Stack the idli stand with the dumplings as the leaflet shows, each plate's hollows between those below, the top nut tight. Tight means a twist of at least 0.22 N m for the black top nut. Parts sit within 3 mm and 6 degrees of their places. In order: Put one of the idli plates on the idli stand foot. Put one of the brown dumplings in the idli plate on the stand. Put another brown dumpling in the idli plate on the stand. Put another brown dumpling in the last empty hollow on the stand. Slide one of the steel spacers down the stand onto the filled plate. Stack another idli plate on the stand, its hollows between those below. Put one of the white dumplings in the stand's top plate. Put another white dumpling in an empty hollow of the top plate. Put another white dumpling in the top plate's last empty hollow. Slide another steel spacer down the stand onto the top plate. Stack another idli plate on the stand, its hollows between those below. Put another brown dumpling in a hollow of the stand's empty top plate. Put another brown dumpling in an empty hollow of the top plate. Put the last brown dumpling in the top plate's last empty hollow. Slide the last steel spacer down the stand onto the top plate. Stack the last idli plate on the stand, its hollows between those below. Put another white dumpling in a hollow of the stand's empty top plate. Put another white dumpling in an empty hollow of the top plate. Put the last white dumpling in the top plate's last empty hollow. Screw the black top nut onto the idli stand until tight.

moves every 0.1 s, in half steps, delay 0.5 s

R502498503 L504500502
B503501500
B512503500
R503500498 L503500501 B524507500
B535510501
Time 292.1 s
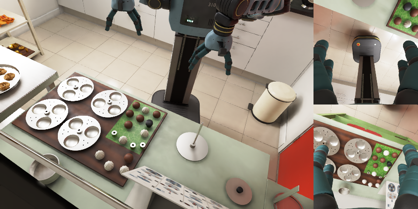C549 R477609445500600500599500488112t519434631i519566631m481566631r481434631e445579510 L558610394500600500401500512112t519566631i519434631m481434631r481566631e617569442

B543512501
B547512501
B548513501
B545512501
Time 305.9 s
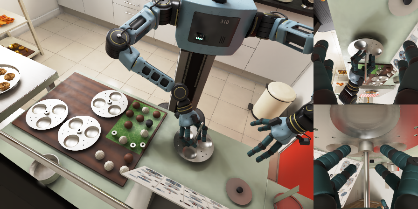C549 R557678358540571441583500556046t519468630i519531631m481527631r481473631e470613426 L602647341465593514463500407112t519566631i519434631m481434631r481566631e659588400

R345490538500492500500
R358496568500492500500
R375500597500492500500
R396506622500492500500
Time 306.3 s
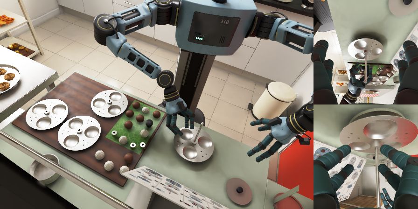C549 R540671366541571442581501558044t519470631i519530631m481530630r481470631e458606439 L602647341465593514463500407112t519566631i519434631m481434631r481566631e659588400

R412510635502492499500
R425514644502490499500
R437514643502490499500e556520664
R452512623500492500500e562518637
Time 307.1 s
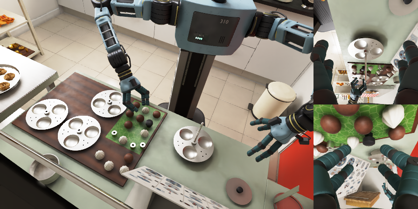C549 R495670395546571446576500565044t519470631i519530631m481530630r481470631e450607495 L602647341465593514463500407112t519566631i519434631m481434631r481566631e659588400

hold
hold
hold
hold
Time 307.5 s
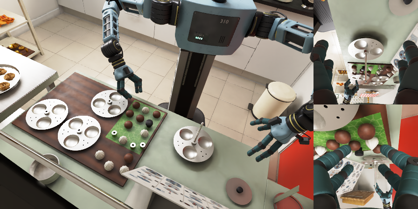C549 R488672413548570448573501568044t519470631i519530631m481530630r481470631e459609515 L602647341465593514463500407112t519566631i519434631m481434631r481566631e658588400

hold
hold
hold
R510514493
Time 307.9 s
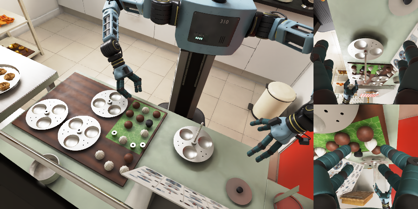C549 R488672414548571448573500568044t519470631i519530631m481530630r481470631e460609516 L602647341465593514463500407112t519566631i519434631m481434631r481566631e658588400

R521530484
R527544475
R528548470e462490432
R524540475500500500500e466484434
R518528483t500505500i500494500m500495500r500505500e476486449
R512516492t500501500i500498500m500499500r500501500e485488467
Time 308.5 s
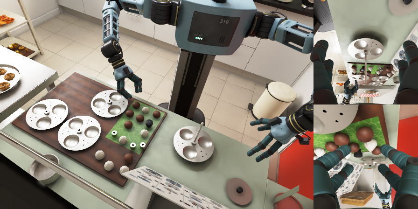C549 R489674413548571448573500569044t519470631i519530631m481530630r481470631e459609515 L602647341465593514463500407112t519566631i519434631m481434631r481566631e658588400

Rt500502500i500496500m500496500r500504500e491490479
R503502501t500504500i500495500m500496500r500504500
hold
Rt500504500i500495500m500496500r500504500
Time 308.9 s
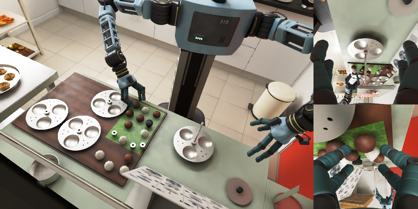C549 R493682408549571449573500569044t519470631i519530631m481530630r481470631e453608504 L602647341465593514463500407112t519566631i519434631m481434631r481566631e658588400

Rt500499500i500501500m500496500r500504500
Rr500504501
R503494501m500496501r500504501
R503470501t500504500i500494499m500498500r500502500
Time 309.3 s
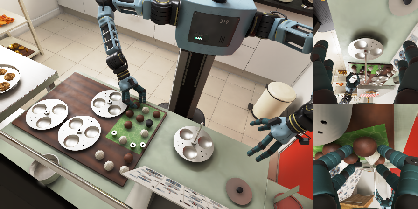C549 R494683407549571448573500569034t519474631i519525631m481525631r481475631e451606500 L602647341465593514463500407112t519566631i519434631m481434631r481566631e659588400

R509440496r500501499
R534422480i500493499m500499499r500501499
R563424461t500505500i500497500m500499500r500501500
R589446443t500502499i500497499m500496499r500504499
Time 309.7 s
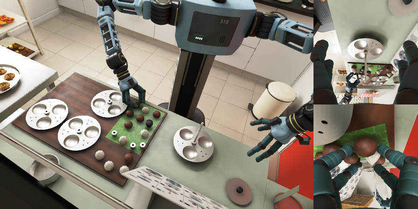C549 R494683407549571448573500569036t519474631i519526631m481521630r481479631e451606500 L602647341465593514463500407112t519566631i519434631m481434631r481566631e659588400

R605468430t500503500i500500501m500500501r500500501
R613484427i500496499m500497499r500503499
R614492426i500500501m500501501r500498501
R615494428t500502499i500497499m500497499r500503499e504506339
